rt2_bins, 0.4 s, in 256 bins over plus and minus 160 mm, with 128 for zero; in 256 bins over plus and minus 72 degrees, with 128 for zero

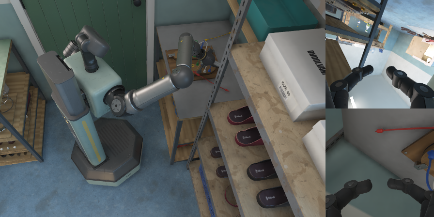R 677 -336 951, 60 -42 -68, 3 86 -50, 23, tips 0 -21 129, 23 102 130, 0 19 131, -23 103 129. L -82 306 406, -99 -9 -7, 11 -95 -30, 21, tips 0 20 145, 23 -101 130, 0 -19 147, -23 -102 129. Base. Camera -275 -877 2089, 38 39 -84, 76 -65 4

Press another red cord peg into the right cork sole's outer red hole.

0 139 102 112 163 123 82 210 128 128 128 128 128 128 128 128 128 128 128 128 128 128 128 128 128 128 213 128 128 128 128 128 128 128 128 128 128 128 128 128 128 128
